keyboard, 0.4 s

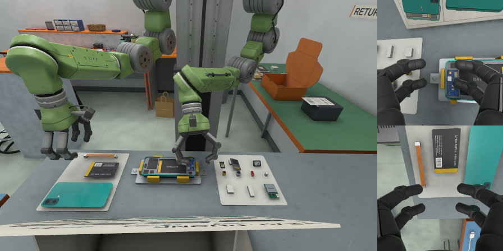R -320 357 387, 0 100 0, 0 0 -100, 52, tips 18 -34 133, 18 34 133, -18 34 133, -18 -34 133. L 39 389 365, 14 78 -61, -99 16 -1, 43, tips 18 30 130, 18 -30 130, -18 -30 131, -18 30 131. Base. Camera 440, 2 57 82, 100 -3 0

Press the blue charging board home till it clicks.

L> d6 f8 e1 l1
